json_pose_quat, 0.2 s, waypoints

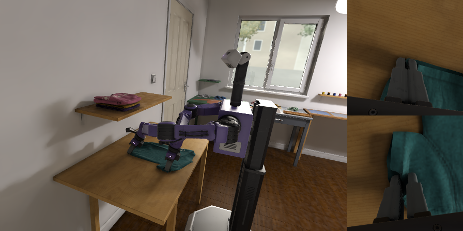R 369 201 17, 21 0 -98, -1 -100 0, 11. L 667 118 20, 50 -1 -86, -1 -100 0, 4. Base. Camera 90 1126 638, 27 -92 -29, -95 -30 7
{"right": {"position": [0.369, 0.201, 0.017], "rotation": [0.002, -0.994, 0.004, -0.106], "gripper": 0.011}, "left": {"position": [0.667, 0.118, 0.020], "rotation": [0.002, 0.965, -0.004, 0.261], "gripper": 0.004}, "base": [0.000, 0.000, 0.000]}

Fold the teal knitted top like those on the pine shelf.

{"right": {"position": [0.370, 0.197, 0.014], "rotation": [-0.003, -0.994, 0.004, -0.105], "gripper": 0.008}, "left": {"position": [0.667, 0.118, 0.017], "rotation": [0.001, 0.966, -0.004, 0.259], "gripper": 0.002}}
